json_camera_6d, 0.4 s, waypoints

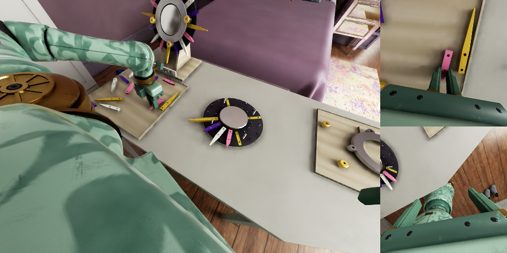R 281 130 155, 0 55 84, 67 62 -40, 110. L -155 -95 579, -1 54 84, 75 56 -36, 13. Base. Head 48 57. Camera 457, 0 -54 -84
{"right": {"position": [0.281, 0.130, 0.155], "rotation": [0.741, -0.563, 0.366, 0.671, 0.622, -0.404], "gripper": 0.110}, "left": {"position": [-0.155, -0.095, 0.579], "rotation": [0.664, -0.624, 0.412, 0.748, 0.560, -0.356], "gripper": 0.013}, "base": [0.000, 0.000, 0.000], "head": [0.835, 0.996]}

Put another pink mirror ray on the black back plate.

{"right": {"position": [0.281, 0.130, 0.155], "rotation": [0.741, -0.563, 0.366, 0.671, 0.622, -0.403], "gripper": 0.110}, "left": {"position": [-0.124, -0.117, 0.536], "rotation": [0.790, -0.508, 0.342, 0.613, 0.663, -0.430], "gripper": 0.000}, "base": [0.000, 0.000, 0.000], "head": [0.825, 0.994]}
